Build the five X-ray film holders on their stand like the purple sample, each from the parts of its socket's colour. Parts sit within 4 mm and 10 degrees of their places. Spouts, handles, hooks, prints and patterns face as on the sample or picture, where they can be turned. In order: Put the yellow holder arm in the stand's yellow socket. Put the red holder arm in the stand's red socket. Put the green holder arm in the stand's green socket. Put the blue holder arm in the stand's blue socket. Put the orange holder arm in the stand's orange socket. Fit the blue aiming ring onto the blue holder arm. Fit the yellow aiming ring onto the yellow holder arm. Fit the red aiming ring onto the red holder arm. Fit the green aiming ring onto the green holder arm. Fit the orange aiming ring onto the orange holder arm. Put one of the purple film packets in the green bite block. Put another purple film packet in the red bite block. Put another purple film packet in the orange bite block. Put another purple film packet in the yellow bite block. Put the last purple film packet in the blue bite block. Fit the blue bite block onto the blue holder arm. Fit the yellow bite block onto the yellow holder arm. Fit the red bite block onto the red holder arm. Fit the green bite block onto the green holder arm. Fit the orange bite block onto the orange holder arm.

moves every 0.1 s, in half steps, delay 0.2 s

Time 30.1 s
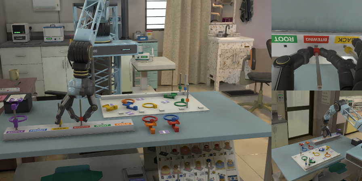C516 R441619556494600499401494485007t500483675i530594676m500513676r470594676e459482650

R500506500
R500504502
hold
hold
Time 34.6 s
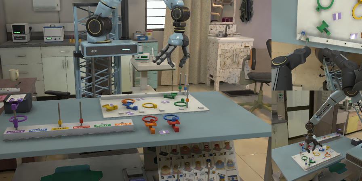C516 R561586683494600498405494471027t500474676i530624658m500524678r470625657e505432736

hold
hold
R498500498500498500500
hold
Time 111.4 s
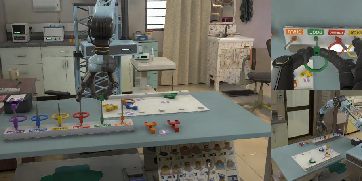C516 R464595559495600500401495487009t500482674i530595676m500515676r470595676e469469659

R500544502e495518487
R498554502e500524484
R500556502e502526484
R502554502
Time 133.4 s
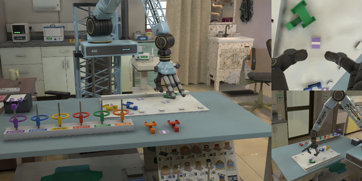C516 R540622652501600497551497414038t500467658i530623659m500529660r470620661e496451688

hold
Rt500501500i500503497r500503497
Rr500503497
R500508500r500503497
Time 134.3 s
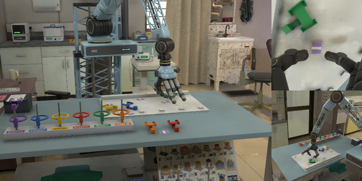C516 R540628652502600497552497414036t500469658i530622659m500529660r470615665e499456685

R500514500500500500500
Rr500505496
R498500500r500505496
Rr500505496
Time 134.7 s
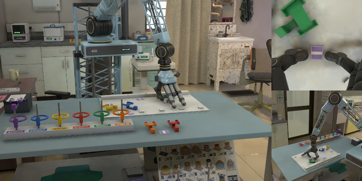C516 R540633652502600497552497414036t500469658i530622659m500529660r470618663e501459683

Rr500504496
R500502500t500504500i500503498m500497500r500503497
R502504500t500505500m500496500
Rm500496500
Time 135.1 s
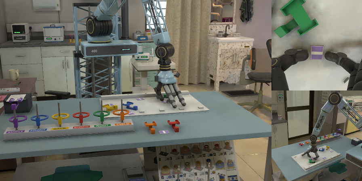C516 R540633652502600497552497414036t500469658i530622659m500529660r470623659e501459683

Rt500503500m500496500
Rt500502500m500496500
Rt500502500m500496500
Rt500503501m500496501
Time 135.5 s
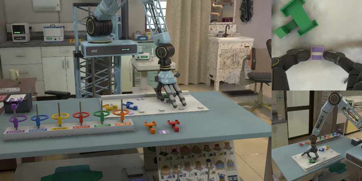C516 R540633653501600498552497414028t500473657i530624657m500524660r470624657e501459683

Rt500503501m500496501
R500496500t500499501m500499500
R500488500t500501499i500498502m500496497r500498502
R504476504500494500500t500503497i500493506m500492495r500493506
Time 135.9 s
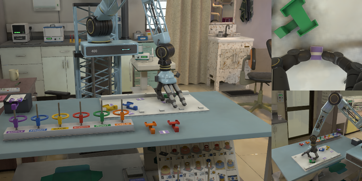C516 R540633653502600497552497414023t500475658i530625657m500521661r470624657e501459683

R509464513500486500500t500505496m500491495
R521458526500474500500t500506497i500492506m500492496r500492506
R534452540502458502500t500507497i500492506m500491496r500492506
R541456551502446502500i500492506r500492506e483478512
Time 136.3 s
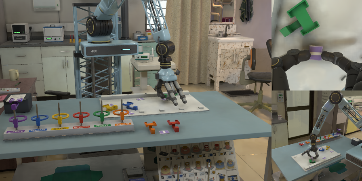C516 R541629654502600498555497417023t500474658i530620661m500520659r470620661e499456685

R545466553502442502500i500492505r500492505e489486509
R539484548502448502500i500492505r500492505
R532502536502462502500i500492505m500490496r500492505
R518516522502478502500i500492505r500492505
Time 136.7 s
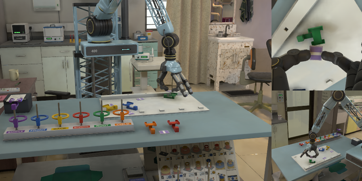C516 R549620663501600499581498441023t500474658i530611668m500520660r470611668e496451689

R505522509502490500500i500492505r500492504
R500518502
hold
R500502500r500496502
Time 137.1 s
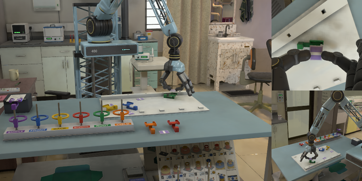C516 R554622669500600500591500458023t500474658i530601674m500520660r470601674e499453688

hold
hold
hold
hold
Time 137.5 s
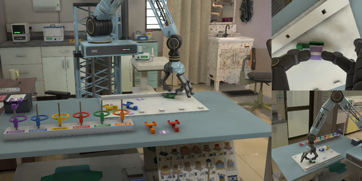C516 R554623669500600500591500458023t500474658i530598675m500520660r470596676e500454688

R498500500
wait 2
R498498500
hold
R500500500
R502504500
R502508500
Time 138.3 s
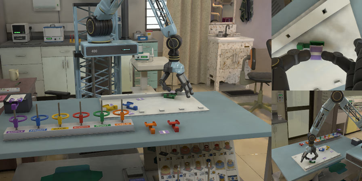C516 R553623669500600500591500458023t500474658i530598675m500520660r470595677e499454688

R500510500
R500510500
hold
hold
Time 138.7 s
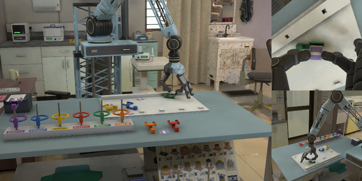C516 R553625669500600500591500458023t500474658i530598675m500520660r470595677e500455687

R500500502
hold
hold
hold
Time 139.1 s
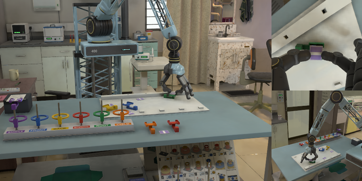C516 R554625669500600500591500458023t500474658i530598675m500520660r470595677e501455687

R500502500t500509496m500487494
R500504500
R500508500t500510496m500486493
R500508500
R500512500
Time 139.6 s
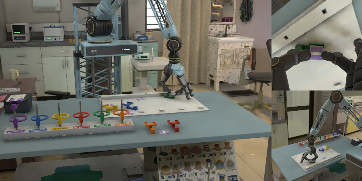C516 R554626669500600500591500458023t500474658i530598675m500521660r470595677e501455687

R500514500
R500514500
Rt500508497m500488495
R498508500t500506498i500502498m500491497r500503498
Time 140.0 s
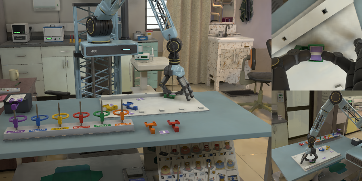C516 R554628669500600500591500458022t500475658i530598675m500520660r470595677e502457687

R498504500t500504499i500505497m500494499r500509496
R498502500i500509494r500512493
Ri500510494r500512493
Ri500509495r500509494
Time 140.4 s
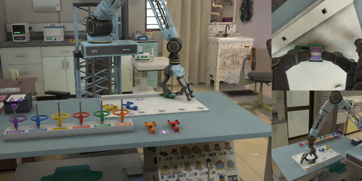C516 R554627669500600500591500458022t500475658i530602673m500521660r470602673e502456687

hold
Ri500504497r500504497
hold
hold
hold
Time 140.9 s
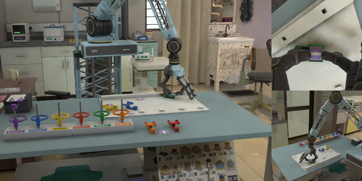C516 R554627669500600500591500458022t500475658i530611668m500521660r470610667e502456687

hold
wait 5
Rt500503499m500496499r500501500
R498506500t500501500m500499500r500501500
Rt500499500m500501500r500499500
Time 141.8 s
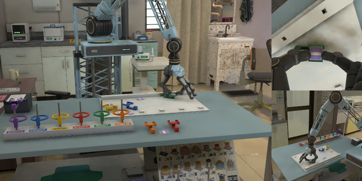C516 R554627669500600500591500458023t500475658i530612666m500521660r470612666e502456687

Rr500499500
Rt500498500m500502500
R500502500t500498500
R496494498t500495500m500504500
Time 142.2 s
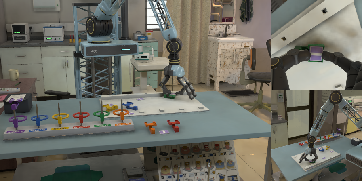C516 R554628669500600500591500458025t500474658i530612666m500522660r470612666e502457687

R491484493500496500500t500493500i500505497m500508500r500505497
R480476482500490500500t500495500i500508494m500506500r500509494
R467472466500484500500t500499500i500509493r500510493
R445472446500474500500i500507494r500507494
